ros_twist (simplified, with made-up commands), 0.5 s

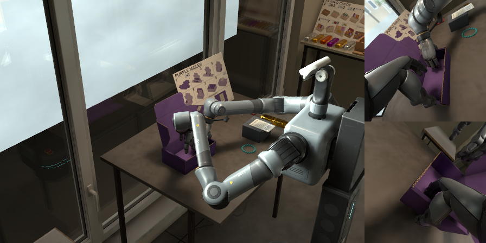R 573 13 22, 2 -12 -99, 5 99 -12, 53, tips 17 9 123, 26 78 123, 6 80 124, -15 75 121. L 551 178 143, 1 0 -100, -52 86 -1, 73, tips 17 -2 123, 28 -91 125, 6 -92 125, -17 -92 121. Camera -403 1477 1263, 51 -68 -53, -80 -60 0

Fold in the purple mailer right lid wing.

right_twist: {linear: {x: 0.002, y: 0.002, z: 0.046}, angular: {x: 0.11, y: -0.01, z: -0.10}}
right_gripper: {position: 0.067}
right_thumb: {thumb_x: -0.001, thumb_y: -0.016, thumb_z: 0.000}
right_index: {index_x: 0.002, index_y: 0.020, index_z: 0.000}
right_middle: {middle_x: 0.000, middle_y: 0.020, middle_z: 0.000}
right_ring: {ring_x: -0.003, ring_y: 0.029, ring_z: 0.000}
left_twist: {linear: {x: 0.036, y: -0.054, z: -0.064}, angular: {x: 0.00, y: 0.02, z: -0.14}}
left_gripper: {position: 0.092}
left_thumb: {thumb_x: 0.000, thumb_y: 0.020, thumb_z: 0.000}
left_index: {index_x: 0.002, index_y: -0.017, index_z: 0.000}
left_middle: {middle_x: 0.000, middle_y: -0.021, middle_z: 0.000}
left_ring: {ring_x: -0.002, ring_y: -0.020, ring_z: 0.000}
